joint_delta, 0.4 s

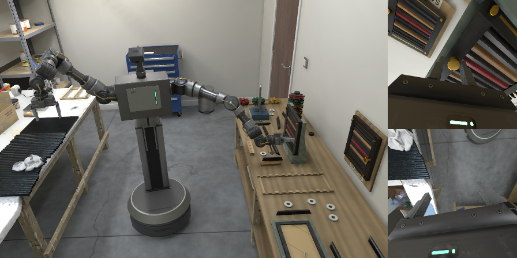R joints -5 140 7 97 -81 49 107, 378 -537 1279, 0 0 -100, 0 100 0, 110. L joints 75 57 -137 45 -31 -60 -163, 481 910 961, 18 98 0, -92 17 -36, 37. Torso joints 768. Base. Camera 1985 33 2001, -86 13 -49, 18 98 -5

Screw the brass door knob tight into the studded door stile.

R499500500499500500500500 L460543619530610449721500 B500500500
